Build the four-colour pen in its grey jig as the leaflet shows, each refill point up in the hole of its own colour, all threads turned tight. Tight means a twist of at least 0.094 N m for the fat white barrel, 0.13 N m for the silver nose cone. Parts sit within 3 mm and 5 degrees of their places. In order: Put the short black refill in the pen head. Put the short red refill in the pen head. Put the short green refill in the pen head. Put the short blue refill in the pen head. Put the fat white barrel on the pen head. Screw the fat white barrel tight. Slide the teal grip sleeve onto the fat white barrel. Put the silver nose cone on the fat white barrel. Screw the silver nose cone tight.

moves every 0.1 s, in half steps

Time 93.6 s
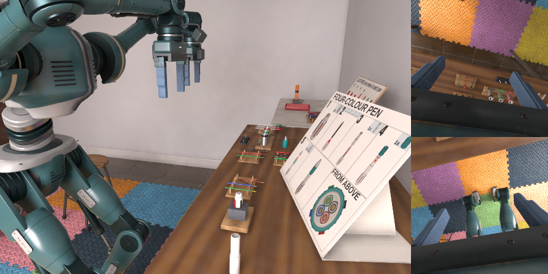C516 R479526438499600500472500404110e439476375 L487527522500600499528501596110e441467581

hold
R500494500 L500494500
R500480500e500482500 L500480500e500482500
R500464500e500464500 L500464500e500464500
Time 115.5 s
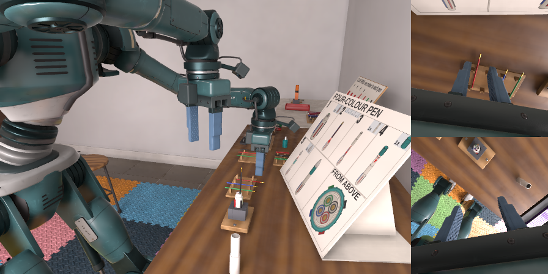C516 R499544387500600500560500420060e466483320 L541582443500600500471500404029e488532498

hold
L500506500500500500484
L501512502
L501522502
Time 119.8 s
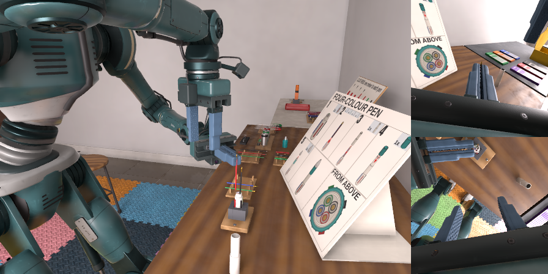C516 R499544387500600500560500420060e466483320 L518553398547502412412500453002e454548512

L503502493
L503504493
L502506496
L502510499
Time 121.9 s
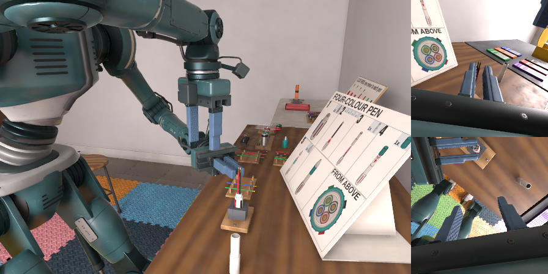C516 R499544387500600500560500420060e466483320 L519560397547502412412500453013e455550510

L499500503
L495500511502500503500
L490498524506500508500
L489498534515498521515
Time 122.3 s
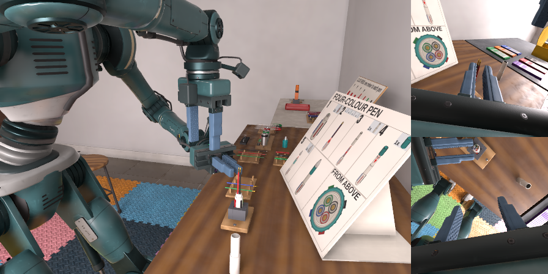C516 R499544387500600500560500420060e466483320 L518560399547505412412499453013e454548513

L493500543526496538500e479486526
L498504547535492551500e492488517
L504510548542488558500e521486505
L513516547545482559500e549486491
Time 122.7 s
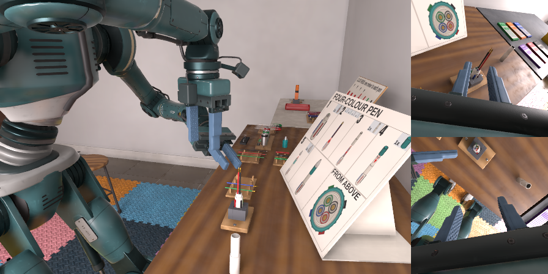C516 R499544387500600500560500420060e466483320 L517561409543543420418481446028e454544517

L516520545547478558500
L518524544549476554500
L518528541549474551500
L518530536553472549500
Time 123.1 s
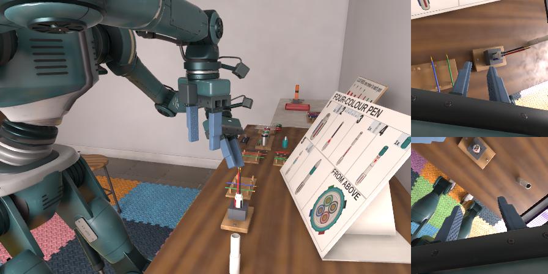C516 R499544387500600500560500420060e466483320 L521567418528582449440474424028e469543509

L518532534556470546500
L515536529553470539500
L510538522549472532500e559486433
L509534516537478523500e547476456
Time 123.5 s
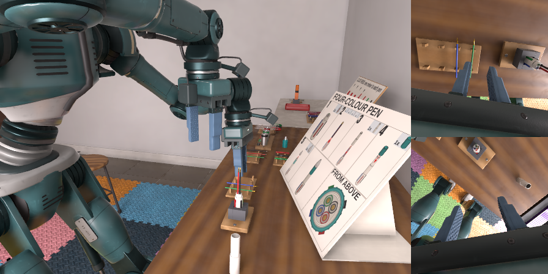C516 R499544387500600500560500420060e466483320 L524575424505599490465492407028e484541492

L507526510522488511500e527480479
L502516506509496503500e510490493
L499508503503498501500
hold
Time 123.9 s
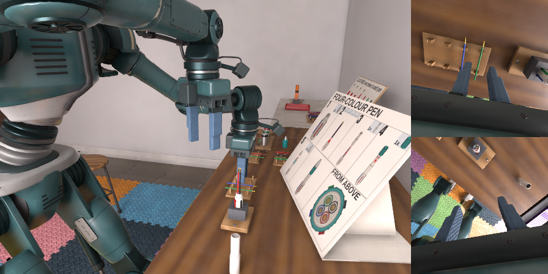C516 R499544387500600500560500420060e466483320 L525579425500600500471501404028e488539489

hold
hold
L500506500498500501485
L500514500
L499522503
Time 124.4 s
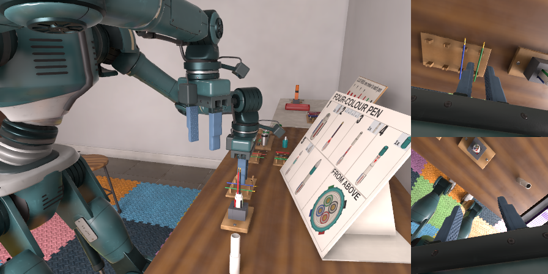C516 R499544387500600500560500420060e466483320 L525580425500600500471500404020e488539490

L498526501
L498526501
L500522500
L500516500
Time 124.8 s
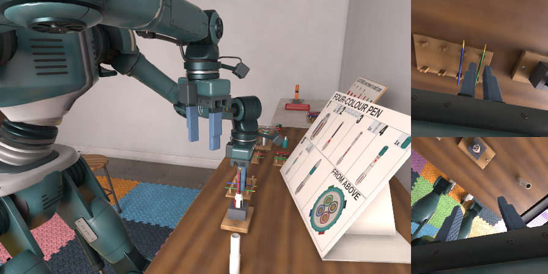C516 R499544387500600500560500420060e466483320 L525586425500600500471500404013e486540490

L500510500
hold
L500502500
L500502500500500500487
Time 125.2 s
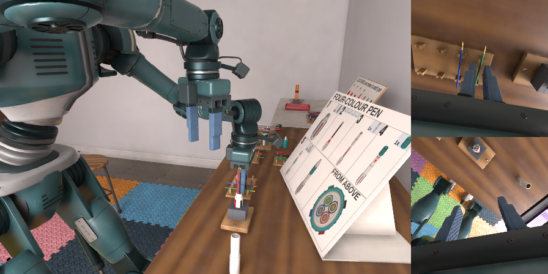C516 R499544387500600500560500420060e466483320 L525588425500600500471500404013e486541490

hold
hold
hold
hold
hold
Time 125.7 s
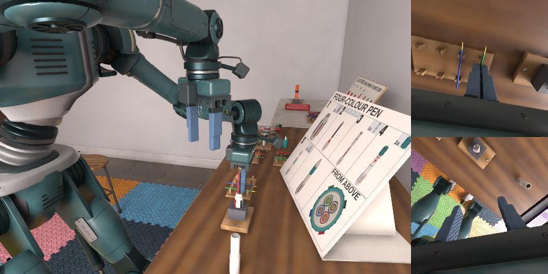C516 R499544387500600500560500420060e466483320 L525588425500600500471499404002e486541490

L500490500499502498500
L500478500494504499500
L501462497483512497500
L498450494469524497500
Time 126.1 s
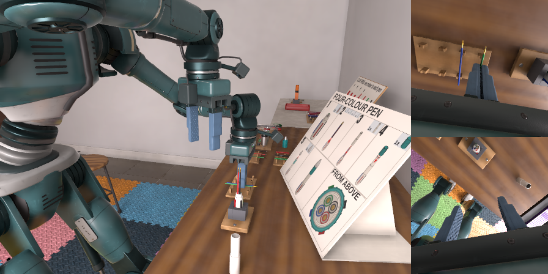C516 R499544387500600500560500420060e466483320 L525583425501600494466494406002e486539493

L496450491454536493500
L497452488442544486500
L496454483438546480500
L495456479436544474500e443502558
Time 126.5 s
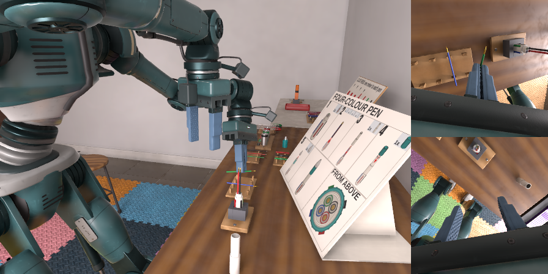C516 R499544387500600500560500420060e466483320 L524572423503589455437466430002e478536507

L492460474437542468500
L491464470437538465500
L491468462438534460500
L491472458438528455500
